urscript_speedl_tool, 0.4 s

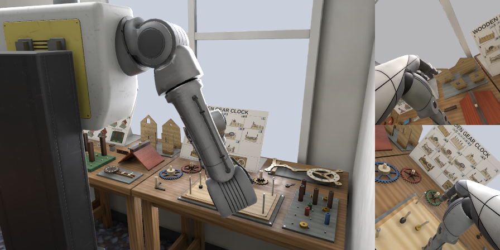R 96 486 1067, 0 100 0, 25 0 97, 71, tips 9 -8 134, 16 111 135, 7 47 80, -11 43 71. L -286 237 1386, 0 100 0, -33 0 -94, 104, tips 9 10 133, 25 -112 135, 6 -113 135, -11 -113 131. Base. Camera 607, -1 29 96, 100 2 0

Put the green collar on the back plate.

speedl(in_tool([-0.087, -0.013, 0.000, 0.00, 0.01, 0.27]), a=5) # right
rq_move(107) # right
set_thumb([0.006, 0.025, 0.003]) # right
set_index([0.000, -0.027, 0.003]) # right
set_middle([0.000, 0.000, 0.000]) # right
set_ring([0.000, 0.000, 0.000]) # right
speedl(in_tool([0.000, 0.000, 0.000, 0.00, 0.00, 0.00]), a=5) # left
rq_move(0) # left
set_thumb([0.000, 0.000, 0.000]) # left
set_index([0.000, 0.000, 0.000]) # left
set_middle([0.000, 0.000, 0.000]) # left
set_ring([0.000, 0.000, 0.000]) # left
set_base([0.000, 0.000, 0.000])
